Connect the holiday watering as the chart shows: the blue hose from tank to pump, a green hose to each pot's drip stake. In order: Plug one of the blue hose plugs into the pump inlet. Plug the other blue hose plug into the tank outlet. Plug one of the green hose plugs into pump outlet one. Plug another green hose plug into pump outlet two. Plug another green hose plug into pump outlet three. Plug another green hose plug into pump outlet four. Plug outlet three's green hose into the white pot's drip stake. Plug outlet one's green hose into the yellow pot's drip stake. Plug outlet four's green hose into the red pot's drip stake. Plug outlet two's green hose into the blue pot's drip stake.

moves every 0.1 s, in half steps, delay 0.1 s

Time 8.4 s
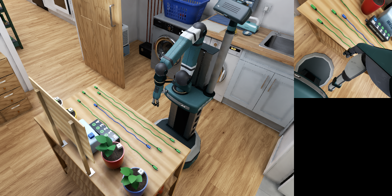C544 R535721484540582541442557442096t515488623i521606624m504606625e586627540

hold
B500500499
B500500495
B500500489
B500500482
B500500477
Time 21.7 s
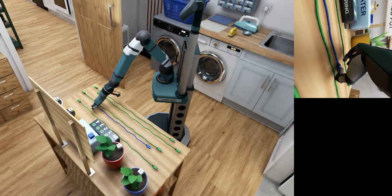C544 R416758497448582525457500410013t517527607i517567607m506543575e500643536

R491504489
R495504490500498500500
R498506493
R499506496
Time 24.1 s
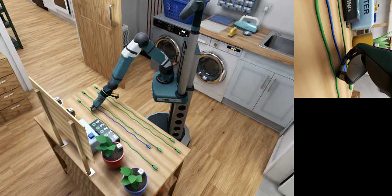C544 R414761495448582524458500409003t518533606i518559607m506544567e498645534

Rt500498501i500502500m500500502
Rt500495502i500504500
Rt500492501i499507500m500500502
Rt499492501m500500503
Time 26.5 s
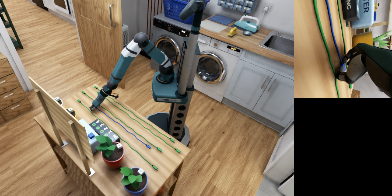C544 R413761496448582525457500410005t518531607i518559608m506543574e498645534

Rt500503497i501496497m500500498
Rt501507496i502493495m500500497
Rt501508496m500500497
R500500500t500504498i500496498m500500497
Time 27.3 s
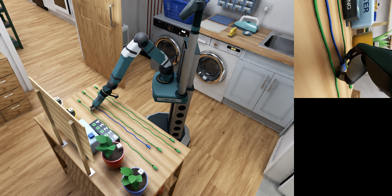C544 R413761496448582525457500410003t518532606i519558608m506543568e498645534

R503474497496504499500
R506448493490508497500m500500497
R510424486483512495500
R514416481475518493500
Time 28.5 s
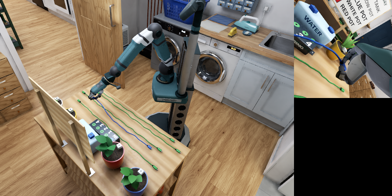C544 R422726482465594495429470436004t518532606i518558608m506544563e518632542

R530480453468514489500i501495497
R531486449466512486500t500504498i501494497m500501499
R532492447466512486500t500505497i501493496
R534498447466510486500t500506497i501492496
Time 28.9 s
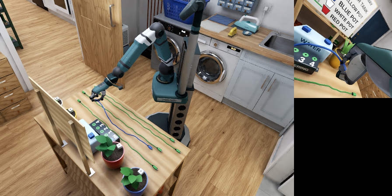C544 R428722471473593475420463452004t518533606i519558608m506545563e521631542

R534504445469508485500
R536506442468508482500
R536510440468508482500
R538514440468506482500
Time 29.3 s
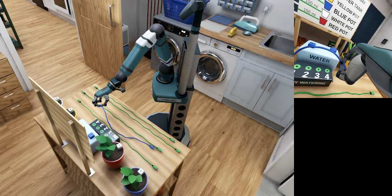C544 R436723459481587455413464466004t518533606i518558608m506545563e521632539

R539516438468506482500
R539516438468504480500
R539516438469504479500
R538518440471504479500
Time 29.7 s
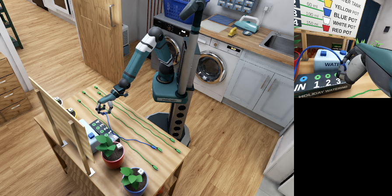C544 R444726445490577436407470478004t518533606i518558608m506545563e519634533

R538518440471504479500
R539518438469504479500
R537522436471502477500t500505497i501493496
R535530435473502478500
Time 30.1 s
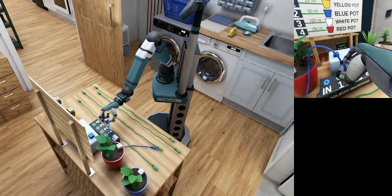C544 R452729432499561421403481486004t518533606i518558608m506545563e517638525

R526540437478500481500
R517546442485500485500
R509542455490498491500t500503498i501495498
R504532470493498496500t500502498i501496498
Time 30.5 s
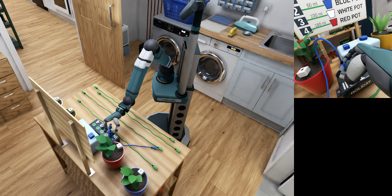C544 R457737418507550413401492488004t518533606i518558608m506545562e514646514

R502518486t500501498
Ri501497498
R500498500500500500500t500500499m500500501
hold
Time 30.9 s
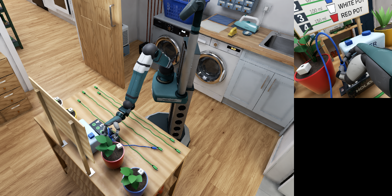C544 R457741415507548412401493488004t518533606i519558607m506545563e512650510

hold
hold
Rt500503499i500496499m500499500
R499500502
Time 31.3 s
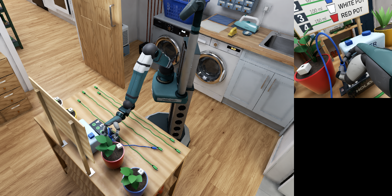C544 R457741415508548412401493488004t518532606i519558607m506545563e512650510

R499504504504500501500
R498512508510498501500
R498514506510498501500
R499512504
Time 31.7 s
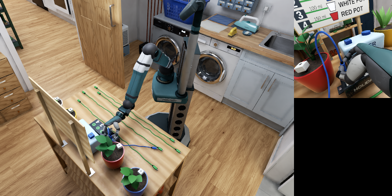C544 R457742416508551414401493487004t518533606i518558608m506545563e512650510

R499508502
R500508500
R500508500i501495498
Rt499504498i501494498
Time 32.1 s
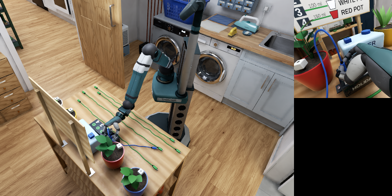C544 R457744417508552415401493486003t519533606i518558608m506545563e511650510

Rt499505497i501493497
Rt499506497
Rt499507496i502491495m500501499
R501506498t500513493i503486492m500500501
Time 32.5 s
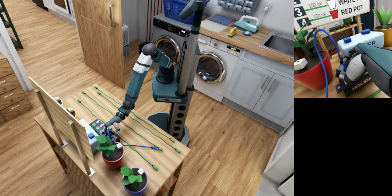C544 R457744417508552415401493486003t519533606i518558608m506545563e511651510

Rt501520487i504480486
R502508499t501521487i504479486m500500501
R502512499t501522486i505478485m500500499
R502514501
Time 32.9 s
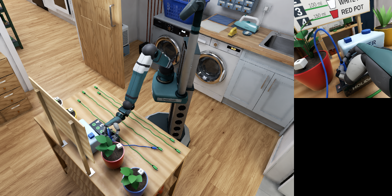C544 R457744416508552415401493486003t519533606i519558608m506545564e511651510

R502516501
R504518501
R505522504
R505524504
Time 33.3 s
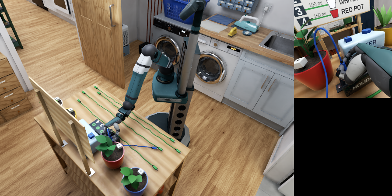C544 R457745416508552415401492486002t519534606i519558608m506545563e511651509

R505526504
R503520503
R503522503
hold
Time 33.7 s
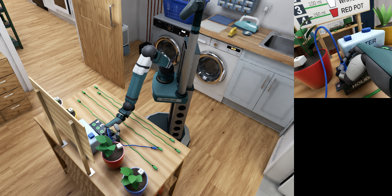C544 R458746416508552415401492486002t520535606i519558608m506545563e510652508

hold
R502508501502500499500
R500496500500500500500
R500494500
hold
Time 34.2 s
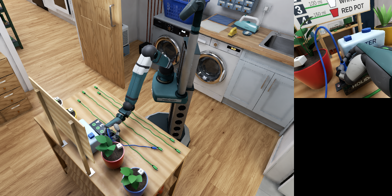C544 R458746416508552415401492486002t519535606i518558608m506545563e511652509

Rt501517489i504481487m500501499
Rt501517490i504482488
Rt502519488i505480486
Rt502521486i505478484
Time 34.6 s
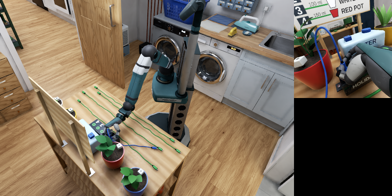C544 R458746416508552415401492486002t518535606i518558608m506546562e511652509

Rt502516491i504483489
R499500502t500506497i501493497
R499504502t500499500i500501500
Rt500496501i500503500
R500504500t500495501i500505500
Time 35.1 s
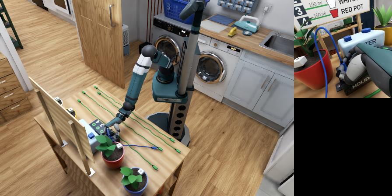C544 R458746416508551414401492486004t519533606i518559609m506546562e510652509

Rt499491500i499510499m500499505
Rt499494500i499508499m500499506
Rt499498499i499504499m500498508
Rm500499507
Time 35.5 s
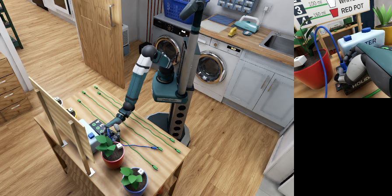C544 R458746416508552415401492486016t518525607i517568608m506544567e510652508

Ri500499500m500500505
Rm500500503
R501498504m500500502
R500484523502502501500t500502500i500498500m500500501
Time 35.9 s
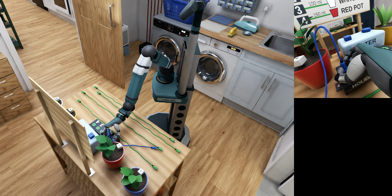C544 R458746416508552415401492486014t517526606i517568607m506544573e510652508

R501466542504502501500t500500501i500499500
R515450548513498506500
R535442539521490508500
R551446517524484511500
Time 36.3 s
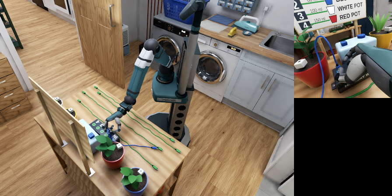C544 R459738425507557418402490485013t517527607i517567608m506544574e514645515

R562456495528478512500
R566466481528474512500
R566468479526474512500
R566474481526474512500
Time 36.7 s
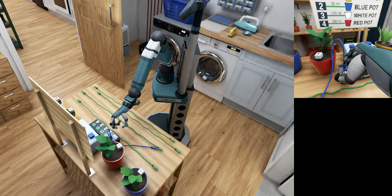C544 R472730424513572432407486467014t517527607i517567608m506544574e523637524

R564482479526472512500
R564492479523472513500
R564500481523472513500
R562510480524472511500
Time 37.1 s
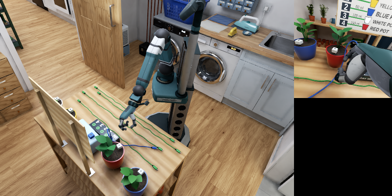C544 R485728421517585450417485447014t517527607i517567608m506544574e529634527

R562516480521472512500
R562524480521470512500
R559528482521470512500
R559534482519470512500
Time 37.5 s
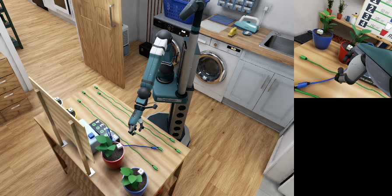C544 R498732418518593468432489428014t517527607i517567608m506544574e531635524

R559538482518470511500
R559540484518470511500
R559542484518470511500
R556546485516472511500
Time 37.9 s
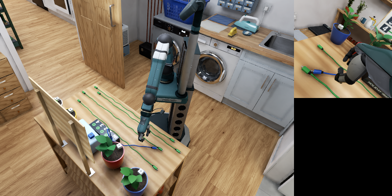C544 R510740415514598485450494414014t517527607i517567608m506544574e533637518

R551548488512476508500
R538544492509484505500
R526536495505490504500
R515522498502494501500
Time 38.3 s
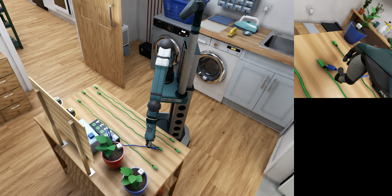C544 R519750413510599496464500407014t517527607i517567608m506544574e535642511

R508508500500498500500
hold
R500498500
hold
hold
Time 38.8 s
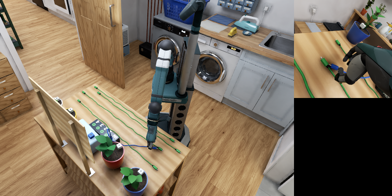C544 R520752413510599496466500406014t517527607i517567608m506544574e535643509

R502514499500498500500
R502526499
R502532499501496502500
R502530499
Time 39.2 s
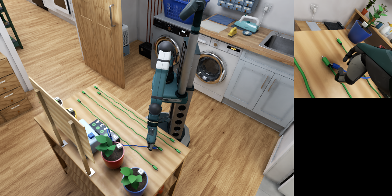C544 R520756413509600497467500406014t517527607i517567608m506544574e535644507

R502526499499498502500
R502522499
R502516501
R502510501500500500500
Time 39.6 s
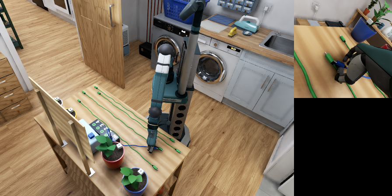C544 R521761412509600497469500405014t517526607i517567608m506544574e534647504

hold
hold
R500506500
Rt501505500i501495500
hold
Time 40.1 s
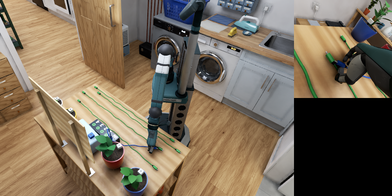C544 R521761413509600497469500405013t517527606i517567608m506544574e534647504

Rt501502500i501495500
Rt500498500i500495500
Ri500495500
Ri500495500
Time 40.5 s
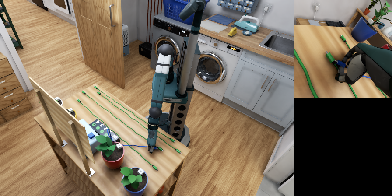C544 R521761413509600497469500405009t517528606i518561608m506544574e534647504

Ri501495500
Ri501495500
Ri500495500
Ri500495499
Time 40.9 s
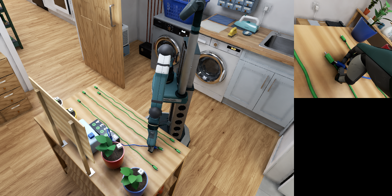C544 R521761412509600497469500405007t517527605i519555608m506544574e534647504

Rt501502500i501497498
Rt501506499i501495496m500500497
Rt501509498i502493495
Rt501508498i502492495m500500497
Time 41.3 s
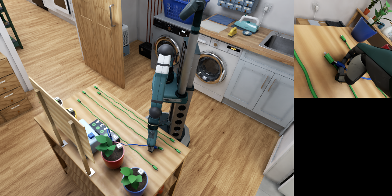C544 R521761413509600497469500405005t517528605i519553608m506544573e534647504

R498504499499504498500t500507497i501490494m500500497
R499502498496512491500t500507496i498489494m500500497
R499500498494520486500m500500497
R497498497492526483500
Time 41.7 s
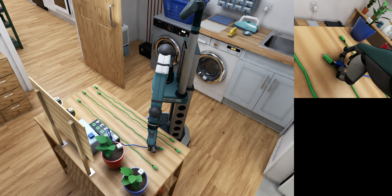C544 R521761412511599496465500406002t517532607i526554608m506544569e534647504

R497498495491528481500t502507495m500500497
R499498496489528480500
R499500498487526482500
R499500498487526482500t502507495i494489494m500501497
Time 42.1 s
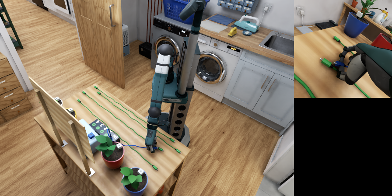C544 R521761411522597488450500414001t516533607i527554609m507544566e534647504

R497502497487526482500
R497502497485524481500
R498504499484522483500i498487492
R500506500484518485500
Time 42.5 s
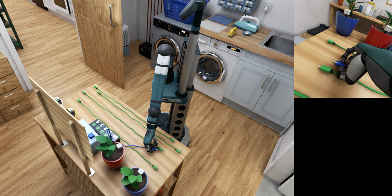C544 R521760410532590471432500426002t516533608i522555610m507545563e533647504

R500510500485516487500
R498510499489512488500
R500510500494508492500
hold
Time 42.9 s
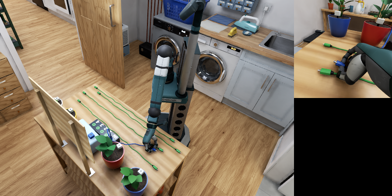C544 R521761409536583458425500434002t517533607i520555610m507545563e533648503

R500508500
hold
hold
hold
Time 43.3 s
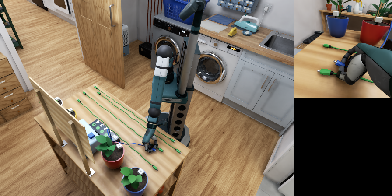C544 R521761409537582456423500436002t517533607i520555609m507545563e533648503

hold
hold
R500506500
Rt501508496i501486492
Rt501505497i501490494m500500502
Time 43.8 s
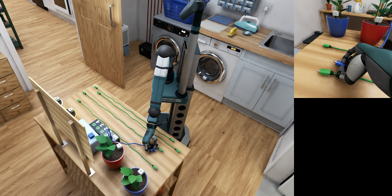C544 R521761409537582456423500436002t517533607i520555609m507545563e533648503

Rt500500499i499500497m500499507
Rt500497500i498507498m500499507
R500504500t500497501i497509499m500500506
Rt500497500i498508499m500500506
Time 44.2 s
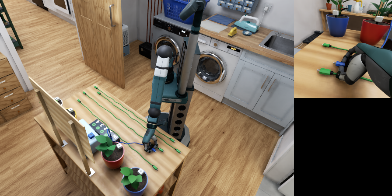C544 R521761409537582456423500436005t518531607i519560608m507544569e533648503

Ri499504500
Ri499500500
hold
R500502500
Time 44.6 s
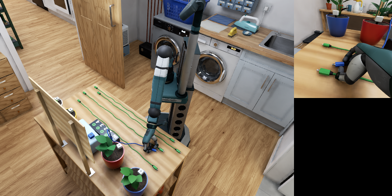C544 R521761409537582456423500436010t518530606i518565608m507544574e533648503

R500504500t500504500i501495500
hold
Rt500504500i501495500
Rt500499500i500499500
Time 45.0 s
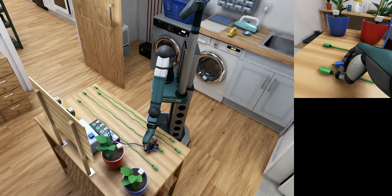C544 R521762409537582456423500436006t518531607i518561608m507544574e533649503

Rt500503498i501496498m500500499
Rt500507497i501493497m500500497
Rt500509496i501492496
Rt500509496i501492496m500500497
